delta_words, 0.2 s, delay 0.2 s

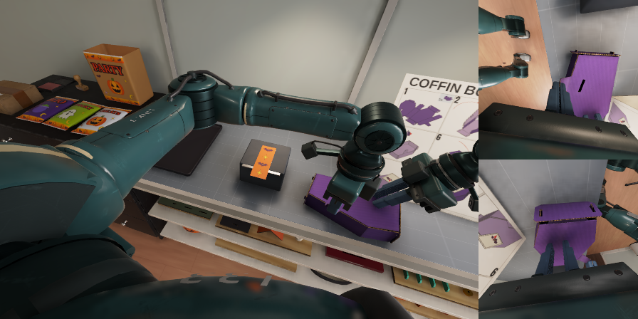R 328 405 282, -50 85 16, -32 0 -95, 18. L 207 390 250, 1 100 0, 64 0 77, 1. Base. Head 31 45. Camera 1305, 0 70 71, 100 0 0

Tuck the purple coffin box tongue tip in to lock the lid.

R down 5 tipaway 0 close 1 L right 6 up 7 away 6 tipaway 0 open 11 B500500500
